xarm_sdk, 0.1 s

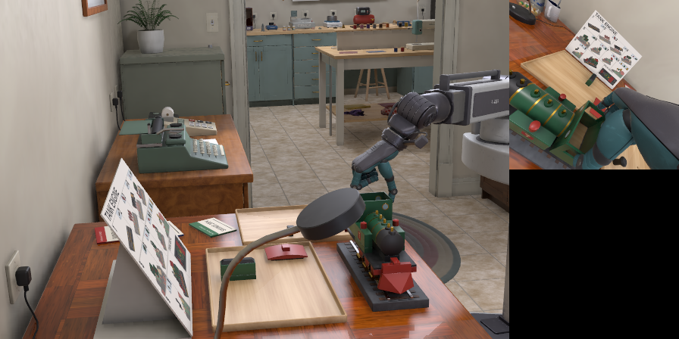R 585 284 165, 0 -1 -100, 99 -13 0, 52, tips 14 -3 122, 15 96 121, 7 32 70, -7 29 64, -17 31 56. Base. Camera 1175 1698 659, -21 -94 -26, -97 23 -3
arm.set_servo_cartesian([584.8, 284.0, 165.3, 180.0, 0.3, 82.4])
arm.set_gripper_position(478)
arm.move_thumb(14.4, -3.2, 122.2)
arm.move_index(15.5, 95.9, 120.8)
arm.move_middle(6.6, 32.5, 69.9)
arm.move_ring(-7.5, 29.0, 63.9)
arm.move_little(-16.8, 30.8, 56.5)
base.move(0.0, 0.0, 0.0)

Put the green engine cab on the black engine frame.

arm.set_servo_cartesian([584.4, 283.8, 161.1, 180.0, 0.3, 82.4])
arm.set_gripper_position(339)
arm.move_thumb(15.2, 24.3, 121.2)
arm.move_index(15.8, 77.5, 123.0)
arm.move_middle(6.5, 32.5, 69.8)
arm.move_ring(-7.9, 28.6, 63.5)
arm.move_little(-16.7, 30.8, 57.5)
